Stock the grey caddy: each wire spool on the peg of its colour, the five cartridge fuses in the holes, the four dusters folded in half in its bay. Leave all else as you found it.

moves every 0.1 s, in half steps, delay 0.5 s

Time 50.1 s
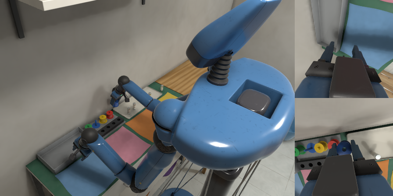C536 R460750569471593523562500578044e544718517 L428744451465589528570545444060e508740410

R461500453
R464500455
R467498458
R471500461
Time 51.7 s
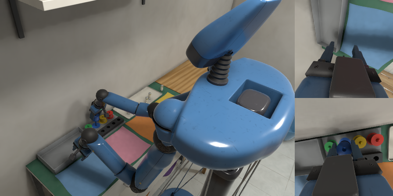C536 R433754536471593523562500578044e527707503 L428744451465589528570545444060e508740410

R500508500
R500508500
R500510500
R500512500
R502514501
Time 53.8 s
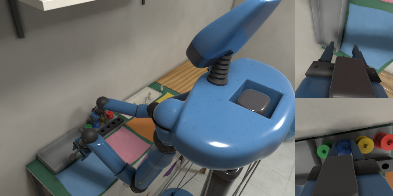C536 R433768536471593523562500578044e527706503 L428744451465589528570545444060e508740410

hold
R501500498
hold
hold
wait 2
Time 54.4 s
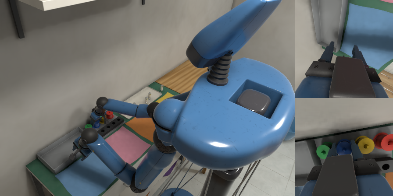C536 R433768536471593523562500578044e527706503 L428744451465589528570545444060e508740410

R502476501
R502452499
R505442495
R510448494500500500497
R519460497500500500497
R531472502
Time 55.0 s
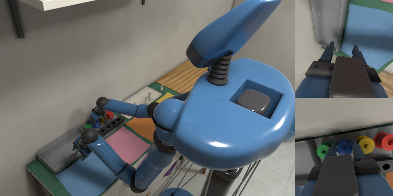C536 R432768536471593523562500578052e527706503 L428744451465589528570545444060e508740410

R547480510
R558484517500500500497
R562490523
R563494527
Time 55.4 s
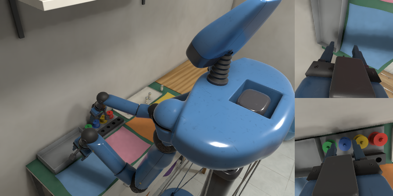C536 R434757535470593523562500578052e529709502 L428744451465589528570545444060e508740410

R563496535
R562500541
R566502548
R572502556
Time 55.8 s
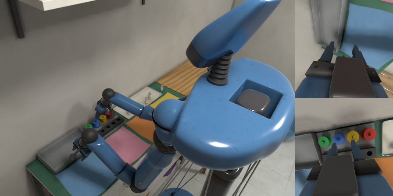C536 R443752537470593523562500579046e536716502 L428744451465589528570545444060e508740410

R573502560
R571502560
R565504558
R559504553
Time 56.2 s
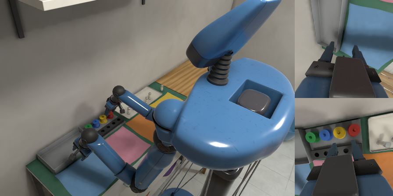C536 R459751546470593523562500579046e548725505 L428744451465589528570545445060e508740410

R547504543
R535506534
R522512526
R511520520
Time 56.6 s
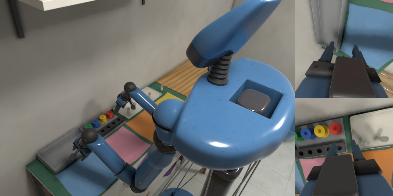C536 R473751557470592523562500579046e555729508 L428744451465589528570545444060e508740410

R505528514
R501532511
R498532506
R498528501
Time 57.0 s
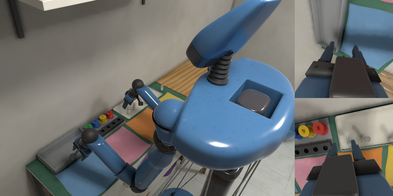C536 R484752567470593523562500579046e561731511 L428744451465589528570545444060e508740410

R498526501
R499524502
R499518502
R500512500
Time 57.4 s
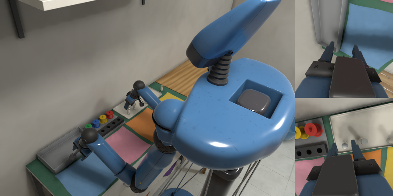C536 R485758571470593523562500579046e563732512 L428744451465589528570545444060e508740410

R500506500
hold
hold
R500500500500500500493
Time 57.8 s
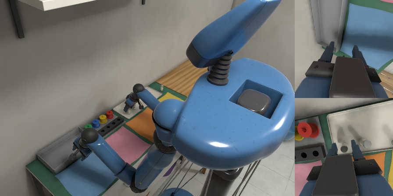C536 R485764571470593523562500579046e563732511 L428744451465589528570545444060e508740410

hold
hold
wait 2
R500498500500500500493
hold
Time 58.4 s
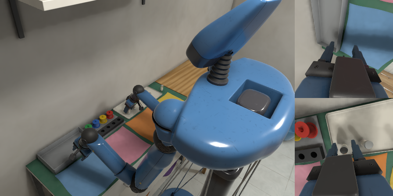C536 R485766571470593523562500579046e564732511 L428744451465589528570545444060e508740410

R500500500500500500493
hold
R500500500500500500493
hold
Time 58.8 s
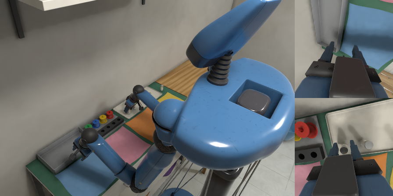C536 R485766571470593523562500579032e564732511 L428744451465589528570545444060e508740410

R501498498500500500493
hold
hold
hold
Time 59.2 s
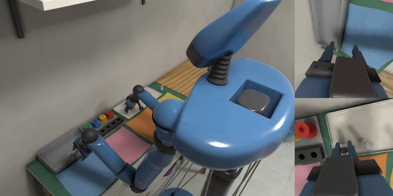C536 R485766571470593523562500579022e564732511 L428744451465589528570545444060e508740410

hold
R500490500
R500480500
R500474500
R500470500
R500468500
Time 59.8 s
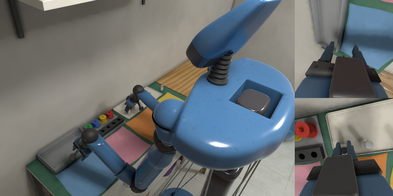C536 R485766571470593523562500579021e564732511 L428744451465589528570545444060e508740410

R499470498
R491472487
R478474472
R466478458
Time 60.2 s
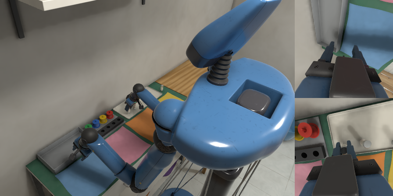C536 R485763571470593523562500579021e563732511 L428744451465589528570545444060e508740410

R460484448
R457492443
R457496441
R456498439
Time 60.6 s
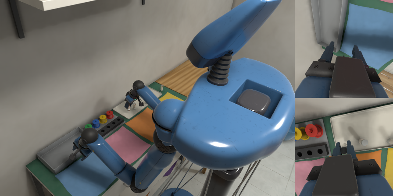C536 R484756570470593523562500579021e561731512 L428744451465589528570545444060e508740410

R453500436
R450500431
R449500427
R451500427
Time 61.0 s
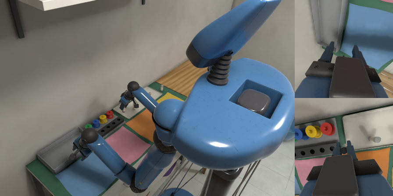C536 R475753559470593523562500579021e556730509 L428744451465589528570545444060e508740410

R450500429
R454500432
R455498435
R458500437
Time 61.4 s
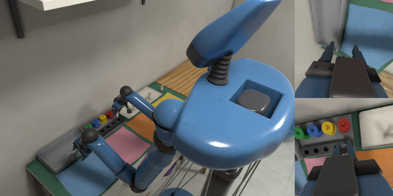C536 R465753545470593523562500579021e551728504 L428744451465589528570545444060e508740410

R461500444
R465502452
R471502459
R476506467
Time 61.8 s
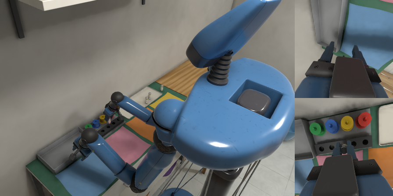C536 R454753529471593523562500579021e545725498 L428744451465589528570545444060e508740410

R480510474
R483510479
R488510484
R494506490
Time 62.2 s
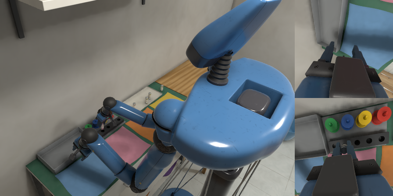C536 R444754516471593523562500579021e537720492 L428744451465589528570545444060e508740410

R499502496
hold
R501500498
hold
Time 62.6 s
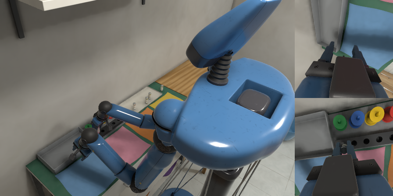C536 R440756510470593523562500579021e535718490 L428744451465589528570545444060e508740410

hold
hold
R498502499
R498506499
R498506499
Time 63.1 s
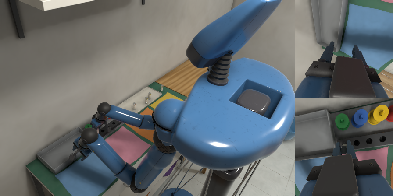C536 R439757509470593523562500579021e535718490 L428744451465589528570545444060e508740410

R498504499
hold
R501500498
hold
R502500501
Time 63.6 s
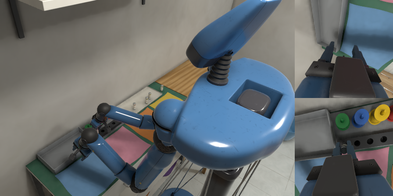C536 R439758509470593523562500579021e535717490 L428744451465589528570545444060e508740410

hold
hold
hold
R500502500
R500504500
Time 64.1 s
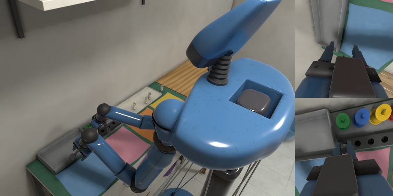C536 R438758509470593523562500579021e535717490 L428744451465589528570545444060e508740410

R500506500
R502508501
R502510501
R500512500
R500512500
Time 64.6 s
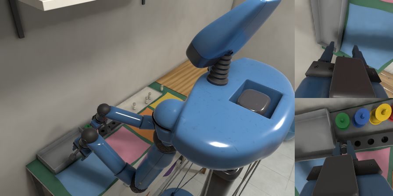C536 R439759509470593523562500579021e535717490 L428744451465589528570545444060e508740410

R501510498
R502510499
R500508500
R500506500
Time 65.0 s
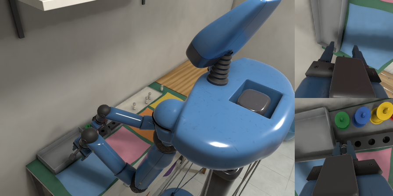C536 R439761509470593523562500579021e535718490 L428744451465589528570545444060e508740410

R500502500
R502502501
hold
R500500500
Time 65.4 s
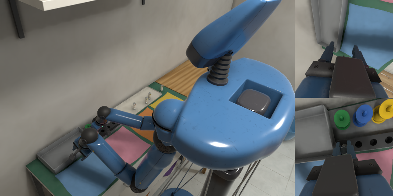C536 R439764509470593523562500579021e535718490 L428744451465589528570545444060e508740410

hold
hold
R501500498500500500510
hold
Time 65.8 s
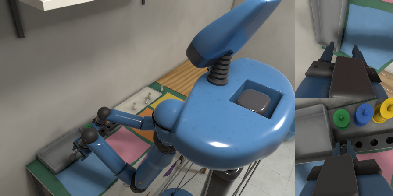C536 R439765509470593523562500579021e535718490 L428744451465589528570545444060e508740410

hold
hold
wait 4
R502480499
R505462497
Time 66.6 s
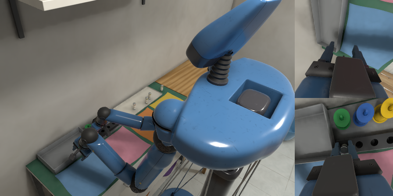C536 R439765509470593523562500579031e535718489 L428744451465589528570545444060e508740410

R505456497
R506460500500500500506
R511464513
R522472528501500498513
R532482545
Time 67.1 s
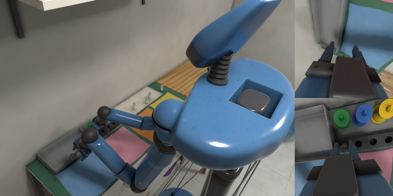C536 R439762509470593523562500579031e535718489 L428744451465589528570545444060e508740410

R537488557500502500500
R541494558
R544498559500500500500
R547500564
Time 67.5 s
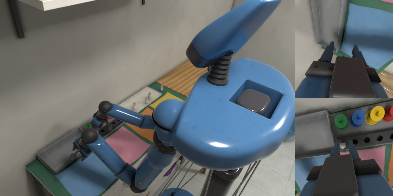C536 R441754510470593523562500579031e536718490 L428744451465589528570545445060e508740410

R550500569
R554500572
R555500574
R556500577
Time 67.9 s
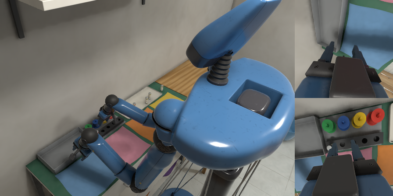C536 R450751522471593523562500578044e540722495 L428744451465589528570545444060e508740410

R558502577
R560500578
R559500575
R555500574
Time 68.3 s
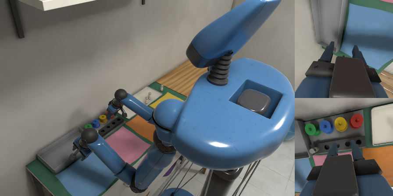C536 R461751538470593523562500579044e548727500 L428744451465589528570545444060e508740410

R554502572
R551502567
R546502560
R542502554
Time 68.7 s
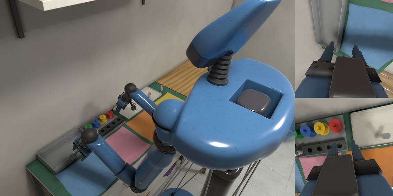C536 R476752557470593523562500579044e557730508 L428744451465589528570545444060e508740410

R535502548
R527502538
R521504530
R515510522
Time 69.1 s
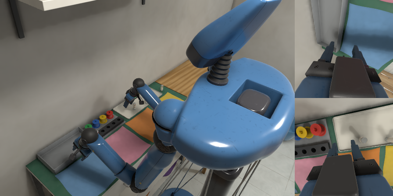C536 R487752572470593523562500579044e562731513 L428744451465589528570545444060e508740410

R509518519
R505526514
R502528509
R500530506
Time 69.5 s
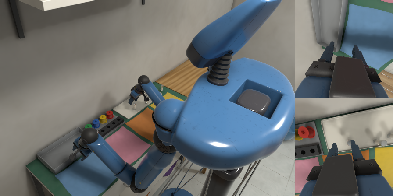C536 R493753580470593523562500579044e564730516 L428744451465589528570545444060e508740410

R499528504
R498524501
R498522499
R500520500
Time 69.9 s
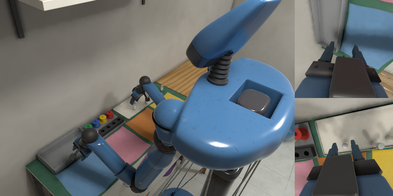C536 R495757584470593523562500579044e565730518 L428744451465589528570545444060e508740410

R500514500
R500506500
R500502500
hold
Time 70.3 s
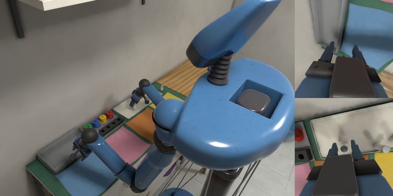C536 R494763585470593523562500578044e566731517 L428744451465589528570545444060e508740410

hold
R500500500500500500493
hold
hold
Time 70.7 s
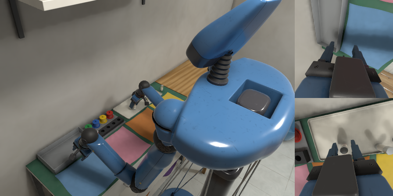C536 R494766585470593523562500578044e566731516 L428744451465589528570545444060e508740410

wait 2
R500498500500500500493
hold
R500498500500500500493
hold
R502500499500500500493
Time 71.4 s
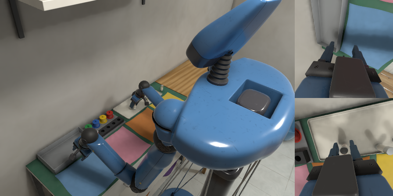C536 R494766585470593523562500578037e566731516 L428744451465589528570545444060e508740410

hold
R500500500
hold
R500500500500500500493
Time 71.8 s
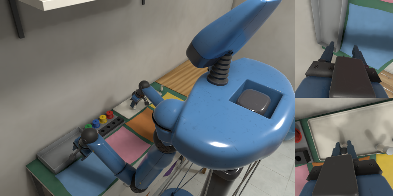C536 R494766585470593523562500578023e566731517 L428744451465589528570545444060e508740410

R500500500500500500504
hold
hold
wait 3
R500492500
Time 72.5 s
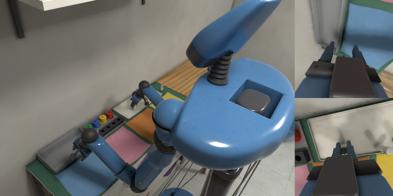C536 R494766585471593523562500578021e566731516 L428744451465589528570545444060e508740410

R500482500
R500472500
R500468500
R500468500
R499470498
R489472487
R478474472
R468478456
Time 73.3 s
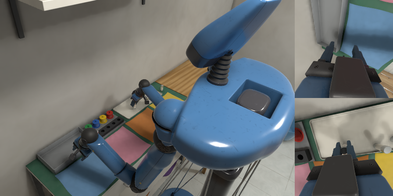C536 R494763585470593523562500578021e566731517 L428744451465589528570545444060e508740410

R460484448
R457492443
R457496443
R457498441
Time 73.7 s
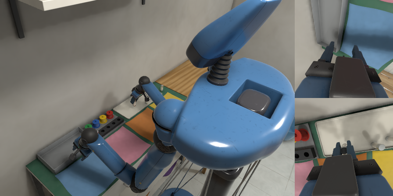C536 R493756584470593523562500578021e564730518 L428744451465589528570545444060e508740410

R456500439
R453500434
R454498432
R452500430
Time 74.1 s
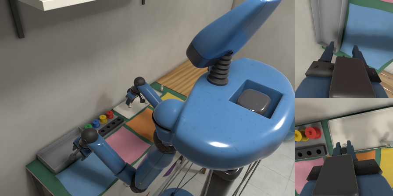C536 R485753573471593523562500578021e560730514 L428744451465589528570545445060e508740410

R452500430
R454500432
R456500433
R457500435
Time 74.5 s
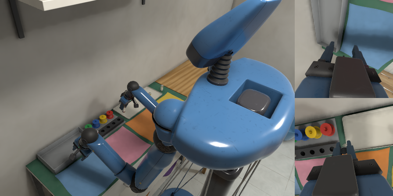C536 R475753559471593523562500578021e556729509 L428744451465589528570545444060e508740410

R460500440
R463500445
R466500450
R470502457
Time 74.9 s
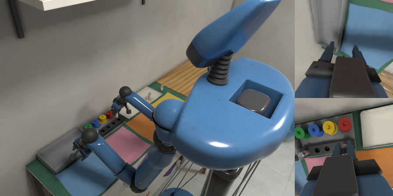C536 R464753544471593523562500578021e551728503 L428744451465589528570545444060e508740410

R474502464
R479506470
R482512475
R485514479
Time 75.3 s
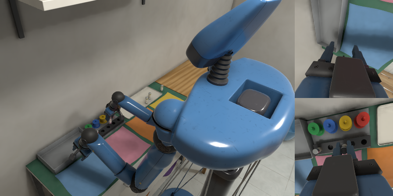C536 R454753529471593523562500578021e544725497 L428744451465589528570545444060e508740410

R489514485
R496510493
R499502498
hold
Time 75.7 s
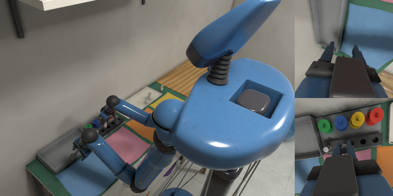C536 R449754522471593523562500578021e542723495 L428744451465589528570545444060e508740410

R500500500
hold
hold
hold
